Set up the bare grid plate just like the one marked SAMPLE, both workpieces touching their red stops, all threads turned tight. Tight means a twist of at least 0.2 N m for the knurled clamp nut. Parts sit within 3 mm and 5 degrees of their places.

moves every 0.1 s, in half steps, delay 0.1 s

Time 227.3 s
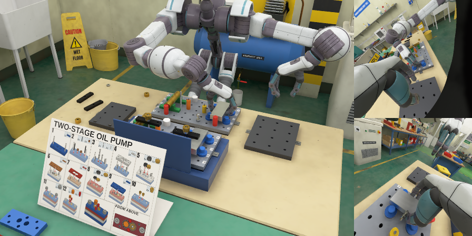C534 R547704571504599514597500474051t522522653i533594654m509591654e448667651 L609672552500600500598500481040t521472653i533412655m509412655e681652638

R499500498
R499502498
R499502498
hold
R499498498
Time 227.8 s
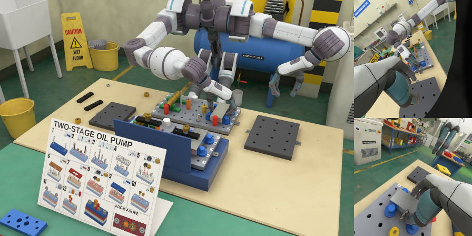C534 R547706571504599514597500474051t522522653i533595654m509591654e448668651 L609672553500600500598500481040t521472653i533412655m509412655e681652638

hold
hold
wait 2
R500498500
hold
hold
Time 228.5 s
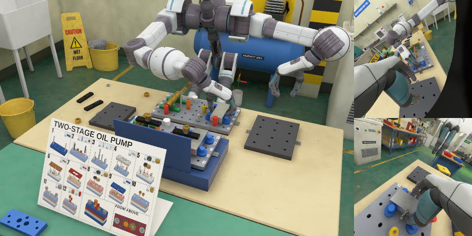C534 R547706571504599514597500474051t522522653i533594654m509591654e448668651 L609672553500600500598500481040t521472653i533412655m509412655e681652638

hold
R498500501t501517497i499492499m500492498
Rt500501500i500499500m500499500
Rt500499500i500501500m500501500
R500500500
Rt500500499i500501500
Rt500499500m500501500
Rt500496500i500505500m500505500
Rt500495500i500506500m500508500
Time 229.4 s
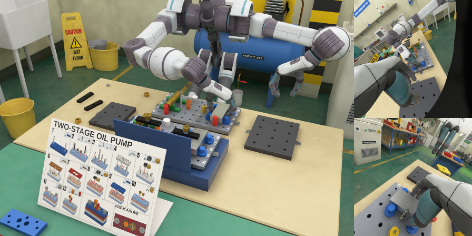C534 R547706571504599514597500474057t522518653i533597655m509593655e448668651 L609672553500600500598500481040t521472653i533412655m509412655e681652638

Rt500497500i500504500m500506500
Rt500499500i500501500
Rt500501500i500498500
hold
R500498500i500498500m500499500
hold
R500490500
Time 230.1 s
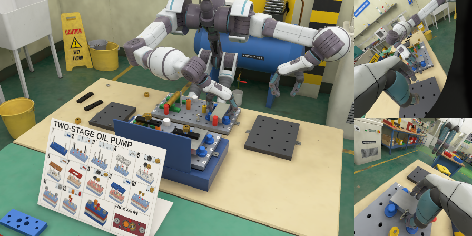C534 R547705571504599514597500474064t522516653i533600655m509600655e448668651 L609672553500600500598500481040t521472653i533412655m509412655e681652638

R500478500
R500460500
R500446500
R500436500e504460494
R500432500e503456496
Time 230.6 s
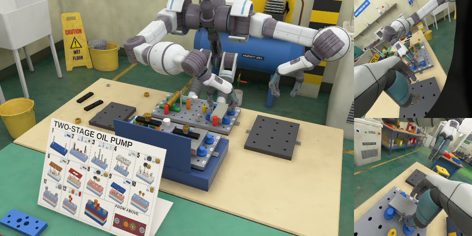C534 R547698571504599514597500474064t522516653i533600655m509599655e448665651 L609672553500600500598500481040t521472653i533412655m509412655e681652638

R500432500e505460496
R500440500e504468498
R502458499
R502480499
hold
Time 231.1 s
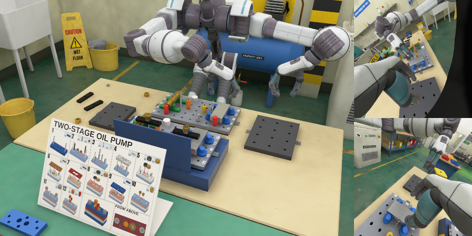C534 R547682571504599514597500474064t522516653i533600655m509599655e449655650 L609672553500600500598500481040t521472653i533412655m509412655e681651638

L500500500
hold
Ri500501500
Rt500493501i498509501m499487494
Rt500483501i494518501m498468477
Rt500477500i493525499m499460455
Rt500478498i493516499m501472450
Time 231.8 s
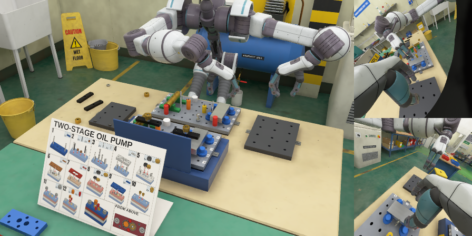C534 R547682571504599514597500474068t521508654i531610656m507583646e449655650 L609672553500600500598500481040t521472653i533412655m509412655e681651638

Ri493510497m502488465
Rm501497485
Rm500499495
Rm500500498
Ri500503499
